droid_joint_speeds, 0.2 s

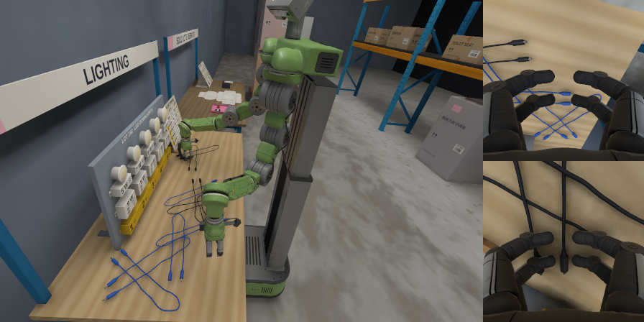R joints 12 9 35 30 152 83 18, 543 -310 780, 7 -9 -99, -62 78 -11, 22, tips 18 -19 130, 18 19 130, -18 19 131, -18 -19 130. L joints 57 -14 33 91 57 -144 -80, 272 489 918, 0 -1 -100, -17 98 -1, 22, tips 18 19 130, 18 -19 131, -18 -19 131, -18 19 131. Torso joints 820. Base. Camera 239 1014 1636, -5 -84 -54, -100 0 10

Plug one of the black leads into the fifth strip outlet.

[0.00, 0.00, 0.00, 0.00, 0.00, 0.00, 0.00, 0.84, 0.000, 0.016, -0.002, 0.000, -0.011, 0.002, 0.000, -0.016, 0.001, 0.000, 0.015, 0.001, 0.00, 0.00, 0.00, 0.00, 0.00, 0.00, 0.00, 0.82, 0.000, 0.000, 0.000, 0.000, 0.000, 0.000, 0.000, 0.000, 0.000, 0.000, 0.000, 0.000, 0.000, 0.000, 0.000, 0.00]
